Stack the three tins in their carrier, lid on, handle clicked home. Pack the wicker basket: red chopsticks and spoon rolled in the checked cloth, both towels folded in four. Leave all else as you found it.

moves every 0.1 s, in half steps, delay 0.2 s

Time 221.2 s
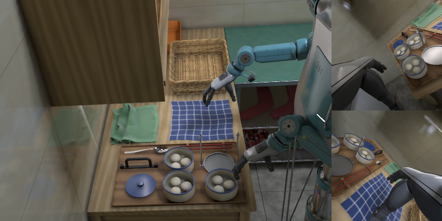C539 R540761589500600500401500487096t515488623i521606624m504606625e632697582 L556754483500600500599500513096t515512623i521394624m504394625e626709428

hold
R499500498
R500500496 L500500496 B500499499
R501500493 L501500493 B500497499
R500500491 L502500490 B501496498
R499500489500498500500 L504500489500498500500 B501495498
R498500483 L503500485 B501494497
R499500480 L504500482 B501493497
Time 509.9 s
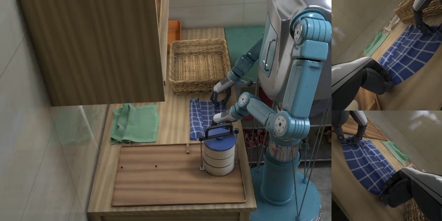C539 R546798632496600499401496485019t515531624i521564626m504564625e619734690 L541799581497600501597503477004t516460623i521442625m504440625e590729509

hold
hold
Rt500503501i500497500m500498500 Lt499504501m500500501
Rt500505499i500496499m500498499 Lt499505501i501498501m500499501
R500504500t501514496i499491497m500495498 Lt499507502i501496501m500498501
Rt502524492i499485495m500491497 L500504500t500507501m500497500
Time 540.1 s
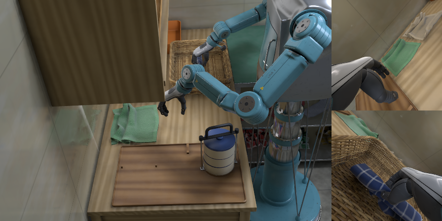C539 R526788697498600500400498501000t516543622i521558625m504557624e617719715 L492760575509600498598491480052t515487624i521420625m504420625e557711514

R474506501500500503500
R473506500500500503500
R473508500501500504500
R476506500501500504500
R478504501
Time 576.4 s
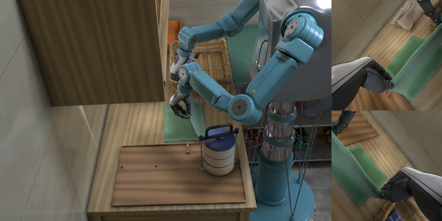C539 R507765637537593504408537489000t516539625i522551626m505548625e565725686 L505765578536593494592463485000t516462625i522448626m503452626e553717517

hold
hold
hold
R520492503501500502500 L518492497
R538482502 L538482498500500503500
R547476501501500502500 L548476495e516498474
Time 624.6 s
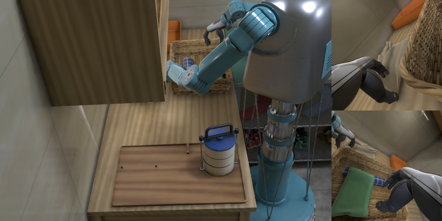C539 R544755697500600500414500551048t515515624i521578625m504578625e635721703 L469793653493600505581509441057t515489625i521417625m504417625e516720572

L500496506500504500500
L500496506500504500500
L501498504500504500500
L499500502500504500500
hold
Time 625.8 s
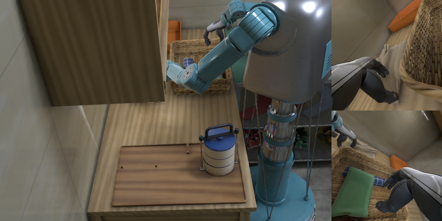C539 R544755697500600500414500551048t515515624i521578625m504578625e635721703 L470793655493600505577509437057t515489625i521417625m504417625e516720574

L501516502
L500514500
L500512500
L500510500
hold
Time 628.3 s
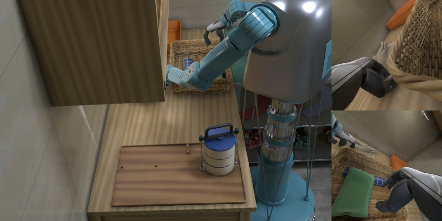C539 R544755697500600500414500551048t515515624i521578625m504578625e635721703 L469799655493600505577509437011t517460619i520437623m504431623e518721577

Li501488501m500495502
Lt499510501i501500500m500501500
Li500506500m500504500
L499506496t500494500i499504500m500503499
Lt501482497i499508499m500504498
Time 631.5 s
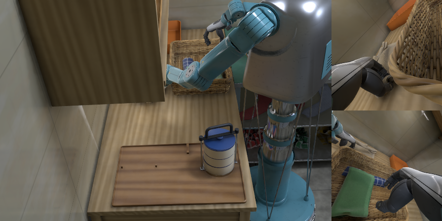C539 R544755697500600500414500551048t515515624i521578625m504578625e635721703 L469798656493600506577509437015t515466623i521437625m505435624e518720578

Lt500509501i501496501m499497501
L501504498t500509501
Lt500504501i500501500m500501500
Lt500495499i499505498m500502499
Lt501485496i499511497m501505498
L500504500t502476492i499515495m501508497
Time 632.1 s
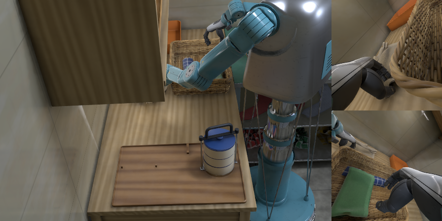C539 R544755697500600500414500551048t515515624i521578625m504578625e635721703 L469798656493600506577509437026t515473624i522432626m504432625e518720578

Lt502478492i499514496
Lt501489496i500507498
Lt500497500i500504500m500501501
hold
L498502499t500499501i500503500
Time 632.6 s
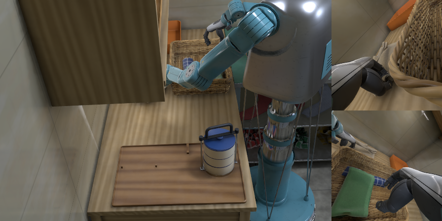C539 R544755697500600500414500551048t515515624i521578625m504578625e635721703 L469798656493600506577509437002t516458621i521442624m505440623e518720578

L498502499t500498500i500504499m500501500
L498502501t500500501i500502500m500501501
Lt500499500i500503500
Lt500492498i500507498m500503500
Lt501488496i500509497m500504499
L499502502t502482492i499513494m500506497
Lt502479490i499516493m500507497
Lt503473486i498520491m500509496
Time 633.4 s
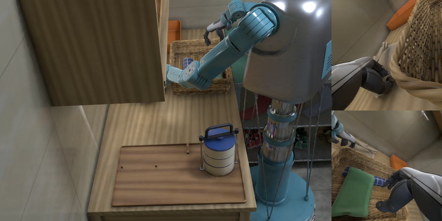C539 R544755697500600500414500551048t515515624i521578625m504578625e635721703 L468798656493600505577509437000t516457622i521443624m505443624e518720579

Lt503472484i499520490m500509496
L499502502t503472484i496520490m500509496
Lt502471484i495521490m501508497
L498502499m501508497
hold
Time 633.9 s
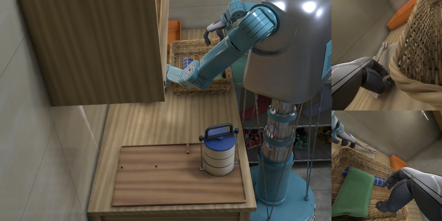C539 R544755697500600500414500551048t515515624i521578625m504578625e635721703 L468798656493600505577509437000t517456622i523444624m504446623e518720579

L500502500t503470483i496522489m500509496
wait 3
Li498523489
hold
Lm501509496
hold
Lt504469483
hold
hold
L500494494t504469482i498523488
L501486490e488496478
L501482488e485494473
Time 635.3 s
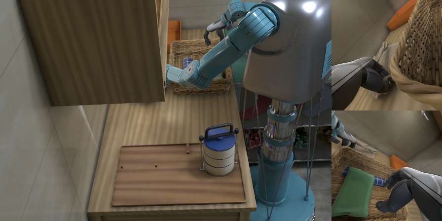C539 R544755697500600500414500551048t515515624i521578625m504578625e635721703 L468798656493600505577509437000t516456623i521444625m503447623e518720578

L502480486
L504486472500496500500
L507490460501492498500
L509496453499490498500
L508496452499490498500
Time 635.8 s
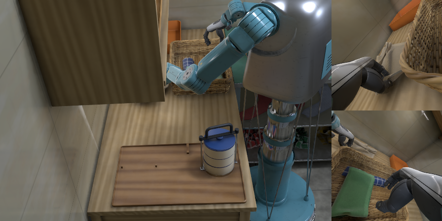C539 R544755697500600500414500551048t515515624i521578625m504578625e635721703 L469794650493600505579509439000t516456623i521444625m503447623e515720569

L508496452499490498500
L509496453499490498500
L509496453498490499500
L509496455498490499500
L507494454499492498500
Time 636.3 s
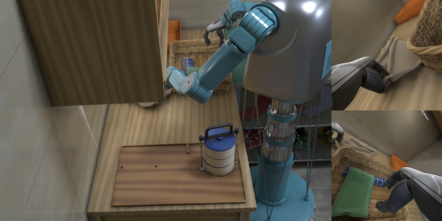C539 R544755697500600500414500551048t515515624i521578625m504578625e635721703 L472793637494600504584507446000t516456623i522444625m503447623e516721557

L509496453499492498500
L512498451499490498500
L514500450499490498500
L515500448499490498500e502488457
L516500446499490496500
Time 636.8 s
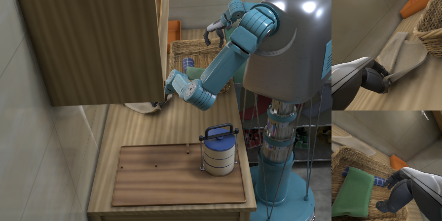C539 R544755697500600500414500551048t515515624i521578625m504578625e635721703 L475792624496600502588505454000t516456623i522445625m503446623e518720545

L516500446497490495500
L517502447497490497500
L517502449499490498500
L516500451499492496500
L509500467
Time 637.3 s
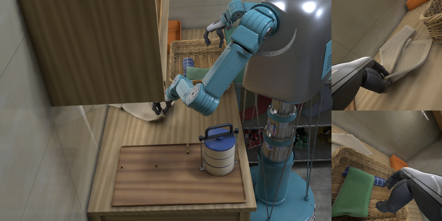C539 R544755697500600500414500551048t515515624i521578625m504578625e635721703 L479792610499600501592502462000t516456622i521445625m503446623e519717534

L501500488498498499500
hold
L499500502
hold
hold
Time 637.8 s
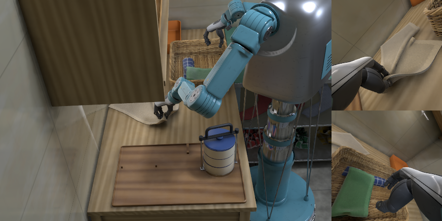C539 R544755697500600500414500551048t515515624i521578625m504578625e635721703 L480792606500600500593500464000t516456622i521445625m503446623e520715531

L504498478500496500500
L509494455500492500500
L512494443500490500500
L512494445500490500500
L510494445500490500500
L511494447500490500500
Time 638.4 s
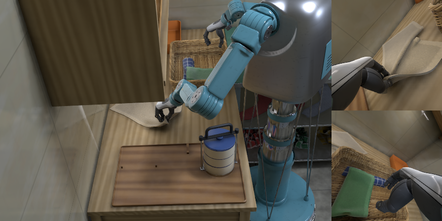C539 R544755697500600500414500551048t515515624i521578625m504578625e635721703 L482791597500600500595500469000t516456622i522445625m503446623e521711523

L517496455500490500500
L525498464500490500500
L528498467500490500500e506482481
L529498471500492500500
L534500483498494499500
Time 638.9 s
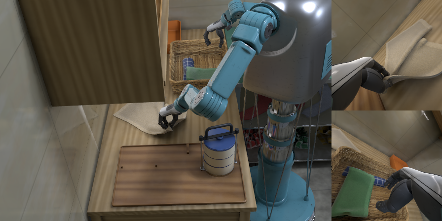C539 R544755697500600500414500551048t515515624i521578625m504578625e635721703 L487790585499600500597501478000t515456622i522445625m503446623e523705515

L537502494499494498500
L539502501
L539502501500496500500
L539502501
L537502502500498500500
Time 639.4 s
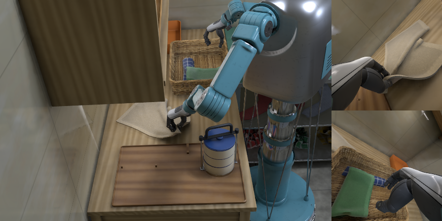C539 R544755697500600500414500551048t515515624i521578625m504578625e635721703 L496790582500600500598500482000t515456622i522445625m503446623e526706513

L525502501
hold
hold
hold
hold
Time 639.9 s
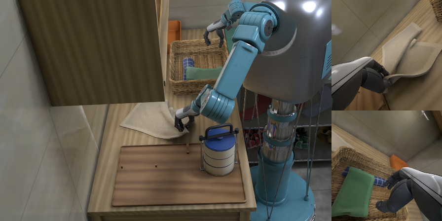C539 R544755697500600500414500551048t515515624i521578625m504578625e635721703 L502790582500600500599500484000t515456622i522445625m503446623e529707513

L498496499499498489500
L496490499496498476500
L494488498496500472500
L495488496496500472500
L495488496496500472500
L494488498495500474500
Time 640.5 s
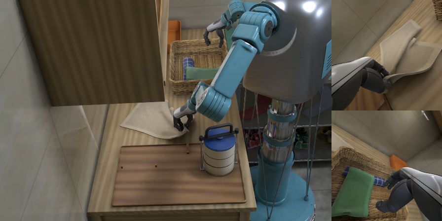C539 R544755697500600500414500551048t515515624i521578625m504578625e635721703 L502788582516599498598484484000t515456622i522445625m503446623e523703513

L498492499497500482500
hold
hold
hold
hold
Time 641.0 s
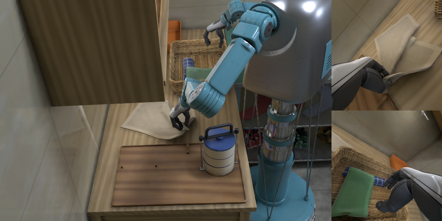C539 R544755697500600500414500551048t515515624i521578625m504578625e635721703 L502786581531595495594469485000t515456622i521445625m503447623e520700514

L499500502 B500500501
L499500504500502500500 B500500503
L498500508 B500500504
L498500508500502500500 B500500505
L497500510500502500500 B500500507
L498500512500504500500 B500500508
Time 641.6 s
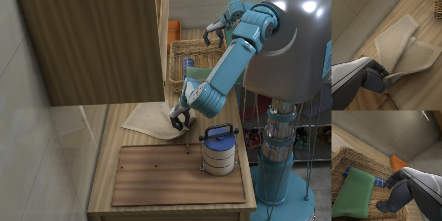C539 R543755696500600500414500551048t515515624i521578625m504578625e634721704 L502786581530595495594469485000t515456622i521445625m503447623e521701514

L497500516500504500500 B500500509
L497500518500504500500 B500500510
L496500518500504500500 B500500512
L496500520500506500500 B500499513
L497500522500506500500 B500499514
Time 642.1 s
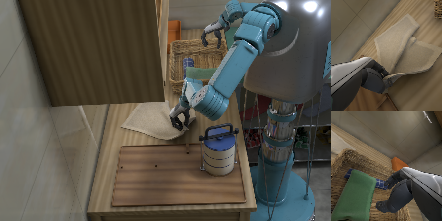C539 R540755694500600500412500548048t515515624i521578625m504578625e630721704 L502786581530595495594469485000t515456622i521445625m503447623e524704513

L496500524500506500500 B500500515
L495500526500506500500 B500500516
L494500528500508500500 B500500517
L493500529500508500500 B500500518
L494500530500508500500 B499500519
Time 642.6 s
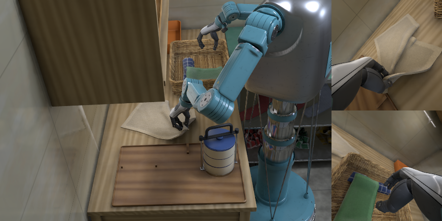C539 R535755690500600500409500542048t515515624i521578625m504578625e624721706 L502786581530595495594469485000t515456622i521445625m503447623e529708513

L493500532500508500500 B499499520
L494500532500508500500 B500499521
L493500534500508500500 B500500522
L492500536500510500500 B500500522
L494500535500510500500 B500500522
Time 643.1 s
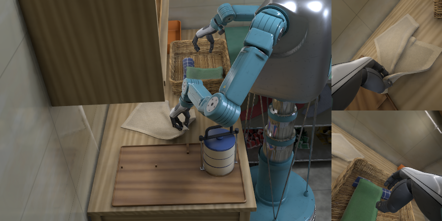C539 R529755684500600500406500535048t515515624i521578625m504578625e616721706 L502786581530595495594469485000t515456622i521445625m503447623e534712513

L495500536500510500500 B500500523
L493500537500510500500 B500499524
L492500539500508500500 B500499524
L493500540500510500500e483508529 B500500524
L493500538500510500500 B500500524
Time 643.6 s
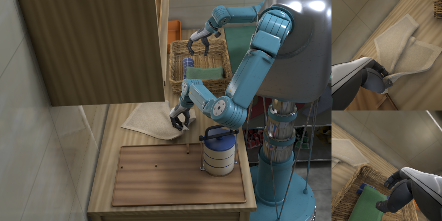C539 R523755676500600500404500527048t515515624i521578625m504578625e607721707 L502786581530595495594469484000t515456622i521445625m503447623e540716514

L492500538502510501500 B500500525
L491500538500510500500 B500499525
L494500540500510500500 B499499524
L493498540500510500500 B499500524
L494498538500510500500 B500500524
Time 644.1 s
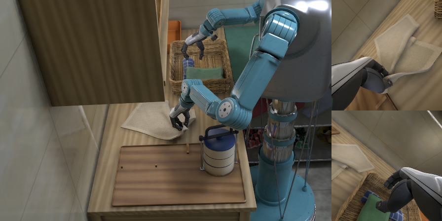C539 R516755668500600500402500518048t515515624i521578625m504578625e598721706 L502786581530595495594469485000t515456622i521445625m503447623e544719516

L491500537500510500500 B500500524
L492502538500510500500 B500499524
L493500536500510500500 B500499523
L494500537500508500500 B500500522
L492500536500508500500 B500500522
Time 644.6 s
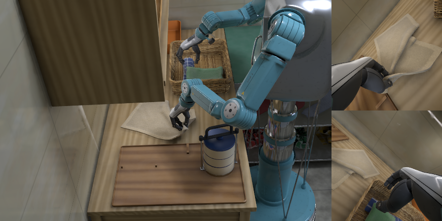C539 R511755659500600500400500509048t515515624i521578625m504578625e589721705 L502786582530595495594469484000t515456622i521445625m503447623e549721518

L492500531500508500500 B500500522
L493498533500510500500 B500500521
L496498532501508501500 B500500519
L495500530501508501500 B500499519
L493500528500508500500 B500499518
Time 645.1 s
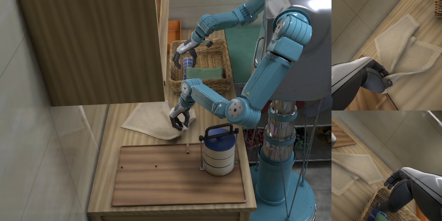C539 R507755651500600500400500500048t515515624i521578625m504578625e581721702 L502786582530595495594469484000t515456622i521445625m503447623e552722521

L494500527500506500500 B500500517
L497500527500506500500 B500500516
L495502522500506500500 B499500515
L495500522500506500500 B499500514
L496498521500506500500 B500500513
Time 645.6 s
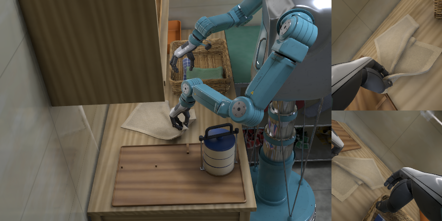C539 R504755644500600500400500494048t515515624i521578625m504578625e574721700 L502786582530595495594470485000t515456622i521445625m503447623e555722523

L497500518 B500499512
L495500516500504500500 B500499511
L497500515500504500500 B500500509
L497500512500504500500 B500500508
L497500510 B500500506
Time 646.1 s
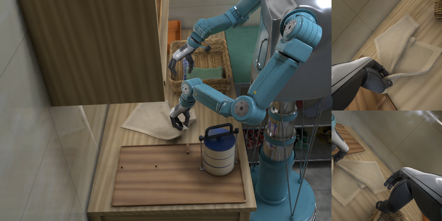C539 R502755639500600500401500489048t515515624i521578625m504578625e570721699 L502786582530595495594470485000t515456622i521445625m503447623e557722524

L499500508500502500500 B500500505
L499500506 B500500504
L500500503
hold
hold
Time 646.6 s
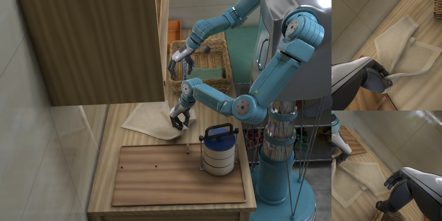C539 R502755637500600500401500487048t515515624i521578625m504578625e569721698 L502786582530595495594470485000t515456622i521445625m503447623e558722525

R507526490t500502500i500499500m500498500
R516552481500502503500t500506500i500495500m500495500
R520564476500504503500
R518564477500504503500t500505500i500495500m500495500
R518564477500502503500i500498500m500499500
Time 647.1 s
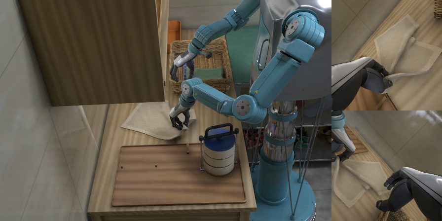C539 R504764634499600500401499489040t515519624i521574625m504574625e572725696 L502786582530595495594470485000t515456622i521445625m503447623e558722525

R518564477501502504500t501515497i500491498m500495499
R518564477501504504500t500503500i500498500m500499500
R520564476498504504500t501513497i500491499m500494499
R520562476498502504500t500493501i500503501m500501500e518516477
R518560477500502503500e514512478
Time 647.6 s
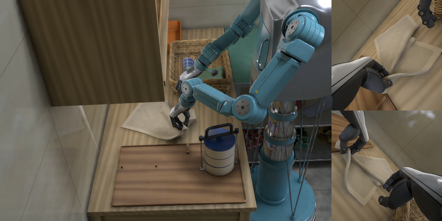C539 R509781628496600500400496492025t515529623i521568625m504570625e579730689 L502786582530595495594470485000t515456622i521445625m503447623e558722525

R510550486m500503501
R504538492
R502534496
R503532498
R503524498
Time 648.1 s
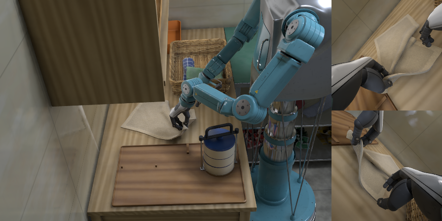C539 R511794624495600500400495492033t515523624i521570625m504571626e581733684 L502786582530595495594470485000t515456622i521445625m503447623e558722525

R500516500
R500512500
R500512500
hold
R500504500
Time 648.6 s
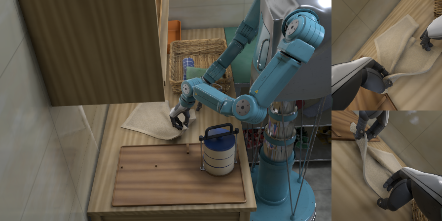C539 R512798624495600500400495492033t515522624i521570625m504571625e582733683 L502786582530595495594470485000t515456622i521445625m503447623e558722525

Ri500501500
hold
Rt500501501
Ri501501501
Rt500502500i500499500m500499500
Rt501507499i500496500m500497500
Rt500504500i500497500
Rt501505499m500499499
R500504500t501512497i500492498m500496499
Rt502524493i499485496m500492498
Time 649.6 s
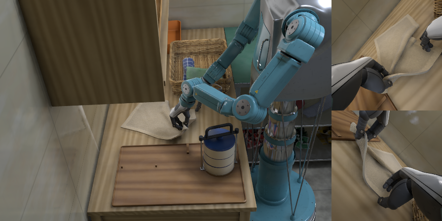C539 R511798624495600499400495492027t515526624i521568625m504569625e582733683 L502786582530595495594470485000t515456622i521445625m503447623e558722525

R500504500t503529489i499480493m500490497
Rt502520492i500486495
Rt501510496i500490497m500495499
R498502501t501503499i500494498m500498500
Rt501502500m500498501
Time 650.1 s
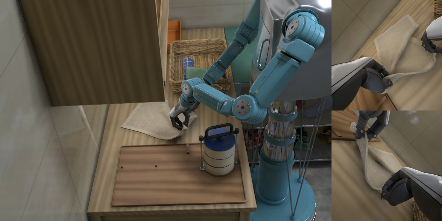C539 R511798624495600499400495492000t516547619i521557623m504559622e582734682 L502786582530595495594470485000t515456622i521445625m503447623e558722525

Rt500499501i500496499m500499501
Rt500499502i500497500
hold
R498502501t500501500i499496499m500499500
Rt501504499i499494499m500497500
Rt500502499i500496499m500498500
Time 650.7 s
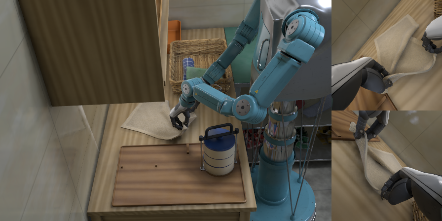C539 R511798624495600499400495492000t516545621i521556623m504558624e582733682 L502786582530595495594470485000t515456622i521445625m503447623e558722525

Rt501504499i500496499m500498500
Rt501509497i500492497m500496499
Rt502513495i499490496m500495498
R498504501t503521489i499483492m501492497
Rt504523487i499481491m501493496
R498502501t505524486i498480490m501493496
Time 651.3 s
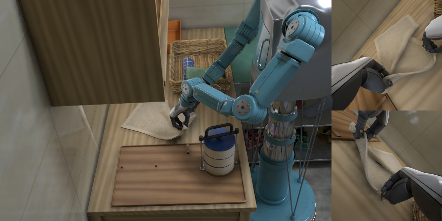C539 R511798624495600499400495492000t515547621i521554624m504554623e581733682 L502786582530595495594470485000t515456622i521445625m503447623e558722525

Rm500492496
Rt506524486i500480490
R500502500
Ri498480490
Rm501493497
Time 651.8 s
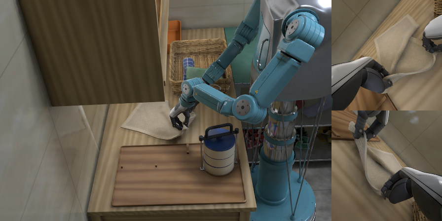C539 R510798624495600499400495492000t514550619i521553624m504552622e581733682 L502786582530595495594470485000t515456622i521445625m503447623e558722525

hold
Rt506523487i498480490
Rt501490505i499503502m500502503
Rt501494505i499499502m500500503
Rm500498502
Rt501500502i500495500m500496501
Rt501502501i500493498m500495500
